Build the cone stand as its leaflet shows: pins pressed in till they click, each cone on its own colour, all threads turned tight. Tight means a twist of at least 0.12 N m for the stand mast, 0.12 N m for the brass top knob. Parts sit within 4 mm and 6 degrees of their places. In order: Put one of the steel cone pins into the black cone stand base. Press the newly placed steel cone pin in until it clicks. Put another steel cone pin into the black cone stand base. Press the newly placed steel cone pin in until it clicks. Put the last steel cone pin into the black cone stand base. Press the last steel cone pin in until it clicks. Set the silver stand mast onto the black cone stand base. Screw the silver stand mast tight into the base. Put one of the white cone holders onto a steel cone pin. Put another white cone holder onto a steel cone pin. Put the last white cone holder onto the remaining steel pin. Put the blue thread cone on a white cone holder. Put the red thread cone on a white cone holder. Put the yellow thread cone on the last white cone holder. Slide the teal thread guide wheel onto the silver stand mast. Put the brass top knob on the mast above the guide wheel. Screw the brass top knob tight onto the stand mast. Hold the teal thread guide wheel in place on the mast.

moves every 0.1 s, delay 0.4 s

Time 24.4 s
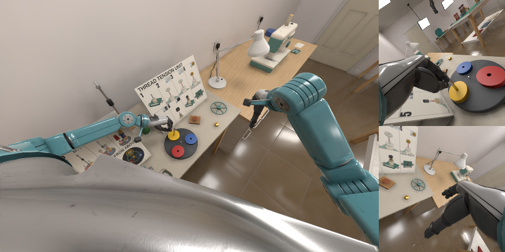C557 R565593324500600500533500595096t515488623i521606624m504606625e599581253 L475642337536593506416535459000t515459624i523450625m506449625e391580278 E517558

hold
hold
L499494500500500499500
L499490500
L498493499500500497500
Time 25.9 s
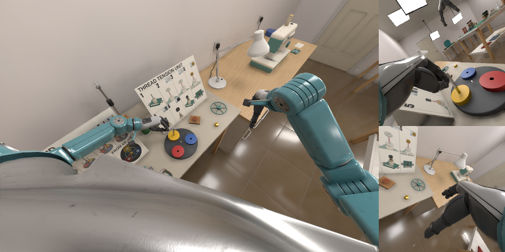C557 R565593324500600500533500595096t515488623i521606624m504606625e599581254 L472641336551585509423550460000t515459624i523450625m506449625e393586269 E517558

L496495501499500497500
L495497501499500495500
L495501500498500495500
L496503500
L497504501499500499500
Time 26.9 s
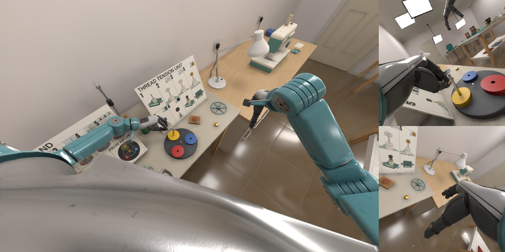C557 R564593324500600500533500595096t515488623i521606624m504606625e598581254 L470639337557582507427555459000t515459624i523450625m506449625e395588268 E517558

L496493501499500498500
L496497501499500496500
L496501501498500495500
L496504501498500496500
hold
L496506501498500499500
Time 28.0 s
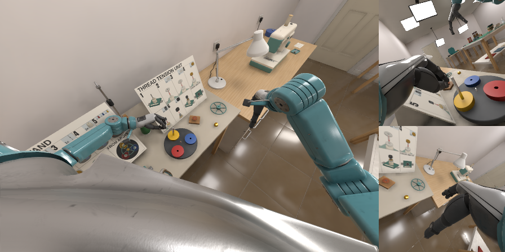C557 R564593324500600500533500595096t515488623i521606624m504606625e598581254 L469636338563578505431559458000t515459624i523450625m506449625e395589268 E517558

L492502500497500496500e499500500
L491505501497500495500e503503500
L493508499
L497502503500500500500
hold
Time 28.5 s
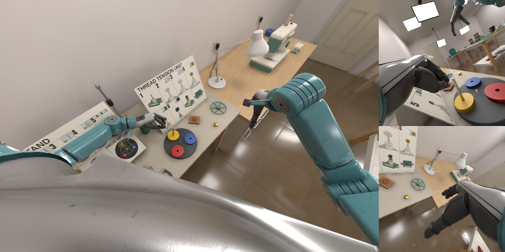C557 R564593324500600500533500595096t515488623i521606624m504606625e598581254 L468634338566575504433561457000t515459624i523450625m506449625e395588268 E517558

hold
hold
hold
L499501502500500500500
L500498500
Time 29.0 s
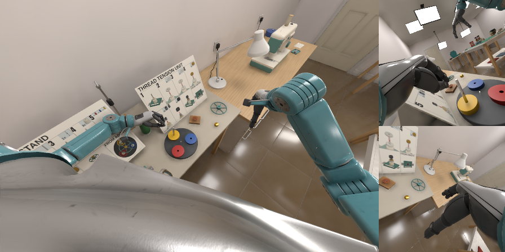C557 R565593324500600500533500595096t515488623i521606624m504606625e599581254 L468633340567574505434563458000t515459624i523450625m506449625e396588269 E517558

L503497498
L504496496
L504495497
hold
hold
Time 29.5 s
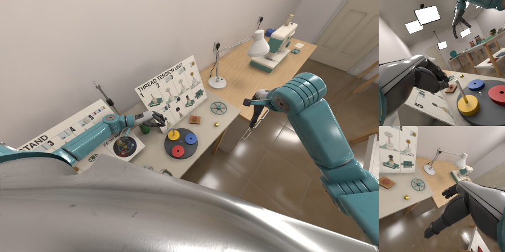C557 R565593324500600500533500595096t515488623i521606624m504606625e599581253 L468632339567574505434563458000t515459624i523450625m506449625e396588268 E517558

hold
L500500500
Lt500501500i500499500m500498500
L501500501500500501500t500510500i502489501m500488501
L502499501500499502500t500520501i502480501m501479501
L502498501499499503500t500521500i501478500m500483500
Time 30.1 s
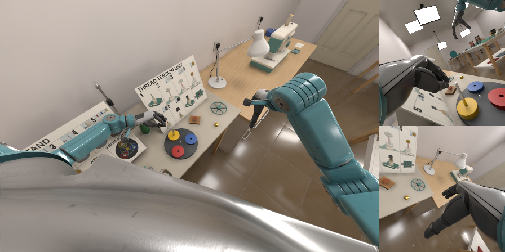C557 R565593324500600500533500595096t515488623i521606624m504606625e599581253 L470631338567574505434563458000t515459624i523450625m506449625e395587267 E517558

L502498500499499503500i499484500m500485500
L503499501500499503500
L503499501500499503500t500503500i499497500
L503498501499499503500m500499500
L503498501499498503500
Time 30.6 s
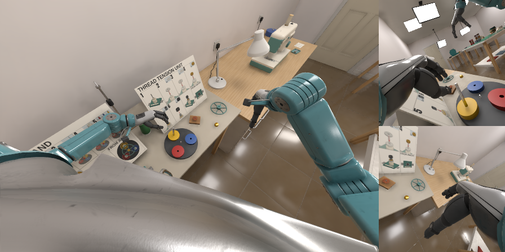C557 R565593324500600500533500595096t515488623i521606624m504606625e599581253 L470630338565576505433560457032t515477625i525430626m507431625e394586267 E517558

L503499501499498503500
L503499501500499503500
L503498501500499503500
L503499501499499503500
L503499501499499503500
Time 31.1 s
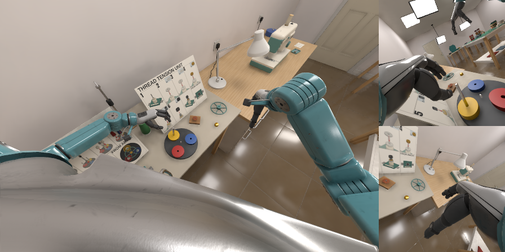C557 R565593324500600500533500595096t515488623i521606624m504606625e599581253 L472630338559580506430555454042t515482624i524425626m507425626e391583269 E517558

L503499501499499503500
L503498501500499503500
L503498501499499504500
L504499501499499505500
L506499501499498506500
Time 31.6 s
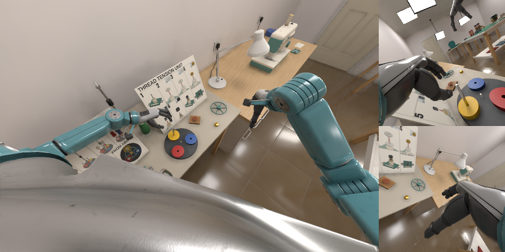C557 R565593324500600500533500595096t515488623i521606624m504606625e599581253 L473629339555584506428551453042t515482624i524425626m507425626e389580272 E517558

L507499502499497507500
L507498502498497507500
L508498502498497508500
L509499502498497509500
L511500502498497510500
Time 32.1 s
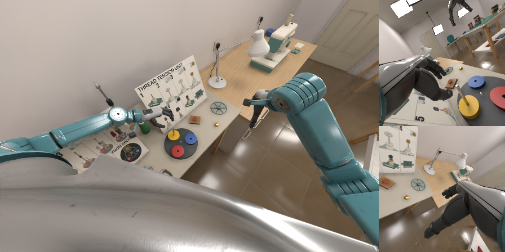C557 R565593324500600500533500595096t515488623i521606624m504606625e599581253 L476629340546589507425542449042t515482624i524425626m507425626e386573280 E517558

L511501503497496512500
L511503505498495512500
L510503505498495511500
L510504504498495511500
L509504503498496510500
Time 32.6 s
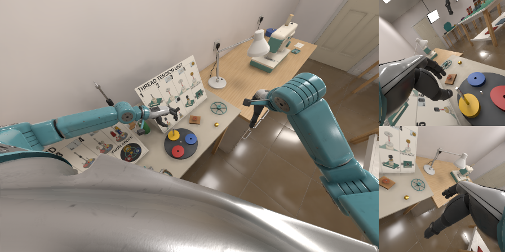C557 R565593324500600500533500595096t515488623i521606624m504606625e599581253 L480629341529596505421527444042t515482624i524425626m507425626e389572286 E517558

L508504502499497508500
L506503502499498507500
L505502501499498505500
L503501501499499503500
L502501500
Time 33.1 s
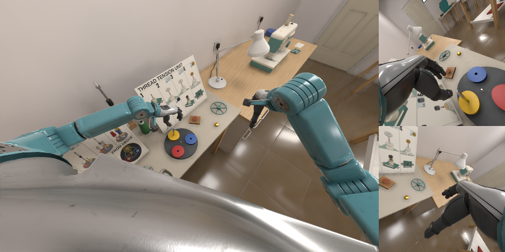C557 R565593324500600500533500595096t515488623i521606624m504606625e599581253 L485631342510599504423510437042t515482624i524425626m507425626e399581289 E517558

L501501500500500501500
hold
hold
hold
L503501499
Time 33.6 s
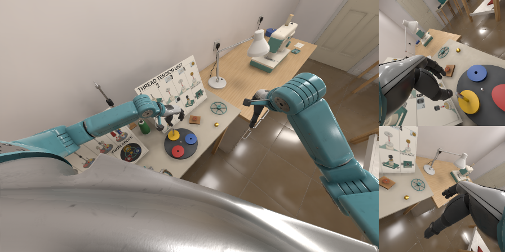C557 R565593324500600500533500595096t515488623i521606624m504606625e599581253 L486632343504600503423505436042t515482624i524425626m507425626e402582290 E517558

L505504497
L504507497
L501508499
L500507500
L499506500
L499504500
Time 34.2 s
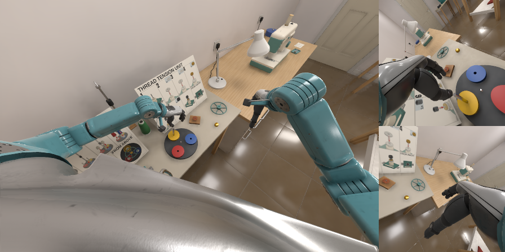C557 R565593324500600500533500595096t515488623i521606624m504606625e599581253 L487634342504600503423505436042t515482624i524425626m507425626e403584290 E517558

L497502501
L496502501
L496503502
L497510501
L498517500
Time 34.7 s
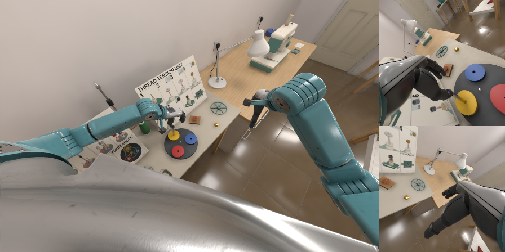C557 R565593324500600500533500595096t515488623i521606624m504606625e599581253 L487636342504600503423505436041t515481624i524425626m507425626e403584290 E517558

L499516499
L498512499t500502501
Lt499503501
Lt499504501
L497511499t499500501i500504500m500503500
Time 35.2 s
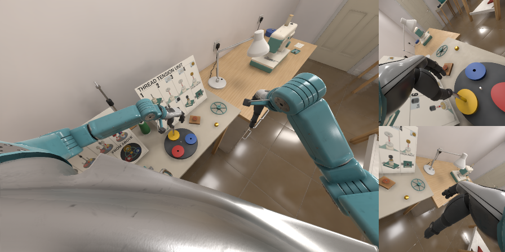C557 R565593324500600500533500595096t515488623i521606624m504606625e599581254 L486637343504600503423505436040t516480624i524425626m507425626e404584290 E517558

L497504499t499498501i500506500m500505500
L498496499t499497501m500505500
L499484500t499499500m500502499
L500471500t500488497i499507498m500506498
L500459500t500499500i500500499m500501500
L500450500i500499500
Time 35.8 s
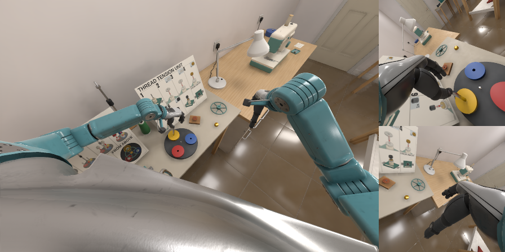C557 R565593324500600500533500595096t515488623i521606624m504606625e599581254 L486637343503600503423504436036t516478624i524428626m507427626e403584290 E517558

L500446500
L500445500
L500445500e498479519
L498446501
L491448502499502500500
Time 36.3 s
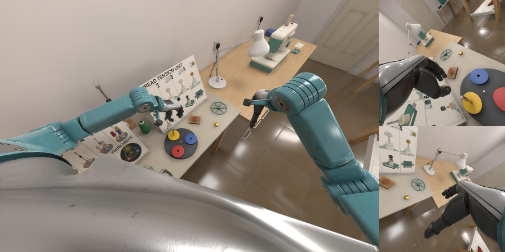C557 R565593324500600500533500595096t515488623i521606624m504606625e599581253 L486617342504600503424505436028t515475624i524432625m507431625e400577295 E517558

L483453504499505501500
L468471507499509502500
L456491510498513502500
L451509511497514503500
L452520511498513503500
